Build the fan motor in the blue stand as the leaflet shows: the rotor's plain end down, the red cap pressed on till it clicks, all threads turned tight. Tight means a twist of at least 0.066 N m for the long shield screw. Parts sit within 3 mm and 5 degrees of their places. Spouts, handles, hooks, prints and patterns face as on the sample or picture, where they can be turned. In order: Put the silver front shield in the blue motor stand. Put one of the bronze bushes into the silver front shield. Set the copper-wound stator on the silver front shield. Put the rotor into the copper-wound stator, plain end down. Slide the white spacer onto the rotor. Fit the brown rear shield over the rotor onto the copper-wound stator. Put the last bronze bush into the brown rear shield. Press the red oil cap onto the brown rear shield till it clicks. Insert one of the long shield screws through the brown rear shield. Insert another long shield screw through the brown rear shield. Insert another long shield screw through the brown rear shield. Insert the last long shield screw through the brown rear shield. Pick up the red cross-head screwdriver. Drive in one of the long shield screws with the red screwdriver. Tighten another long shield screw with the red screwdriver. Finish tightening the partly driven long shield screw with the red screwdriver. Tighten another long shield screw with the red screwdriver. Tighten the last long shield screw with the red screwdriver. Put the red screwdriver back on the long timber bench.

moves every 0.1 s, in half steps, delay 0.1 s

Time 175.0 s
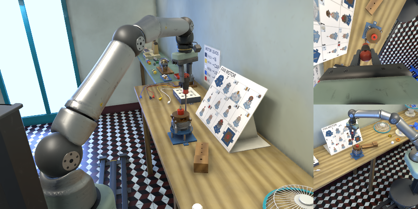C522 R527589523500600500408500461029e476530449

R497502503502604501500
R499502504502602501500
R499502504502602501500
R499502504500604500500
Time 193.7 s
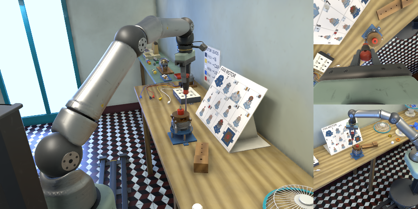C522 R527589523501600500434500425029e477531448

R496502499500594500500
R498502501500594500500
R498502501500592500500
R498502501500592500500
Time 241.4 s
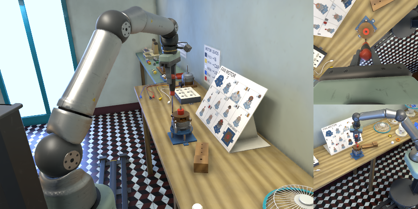C522 R511589521500600501433500426031e467520442

R498504499498610499500
R496504499498610499500
R498504499498612499500
R498504499498612499500e475502516
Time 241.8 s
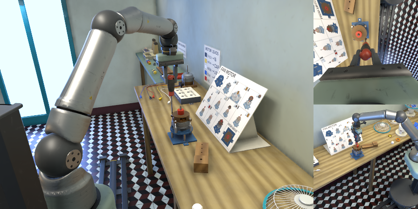C522 R511589521500600501400500500031e463519445

R498502501498610499500
R498502501498610499500
R499502502500610500500
R500502500500610500500
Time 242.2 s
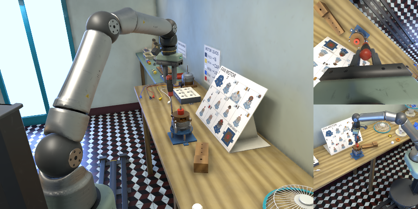C522 R510589521500600500433500575031e458520448

R499502502500608500500
R501502502498608499500
R501502502498610499500
R502502501500610500500
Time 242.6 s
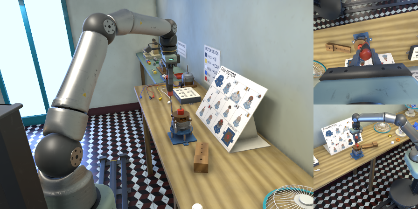C522 R510589522500600500510500599031e455521451

R502502499500610500500
R502502501498610499500
R502502501498610499500
R501502498498610499500
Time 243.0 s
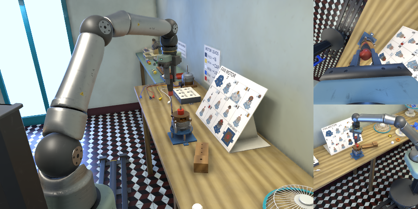C522 R511589522500600500581500559031e451523454

R501502498498598499500
R501496498498546499500
R501492498498486499500
R501490498498436499500
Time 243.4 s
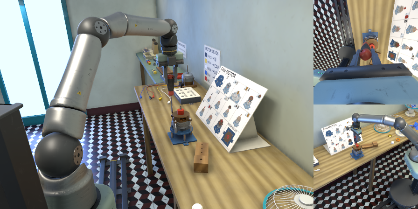C522 R511588522500600500596500527031e450523455

R500494500500404500500
R498498499500392500500
R498498499500392500500
R500498500500392500500
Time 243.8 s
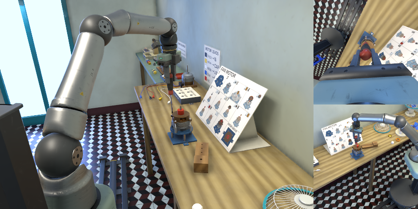C522 R510588521500600500550500587031e453522452

R500498500500390500500e513498491
R498498499500390500500
R498498499500390500500
R501498498500392500500
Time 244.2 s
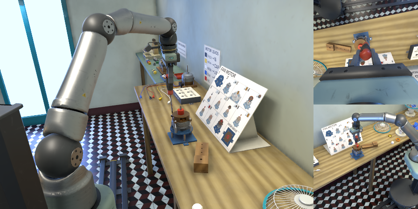C522 R510588521500600500469500595031e456521449

R501498498499392502500
R500498500499390502500
R500498500500390500500
R501498498500390500500
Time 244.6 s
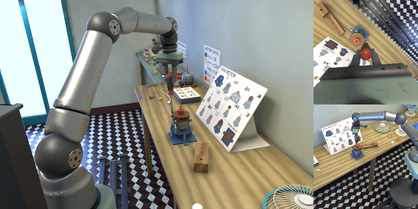C522 R510587521500600500409500541031e460520447

R501498498500390500500
R502498499500392500500
R500498500500390500500
R500500500502390501500
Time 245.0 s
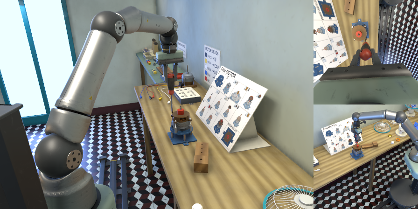C522 R511587521500600500408500460031e464520444

R502500501502390501500
R502498501500392500500
R502498501500392500500
R500498500500390500500
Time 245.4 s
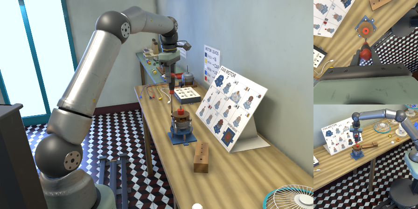C522 R511587521500600500468500405031e468520442

R500498500500398500500
R500500500500436500500
hold
hold
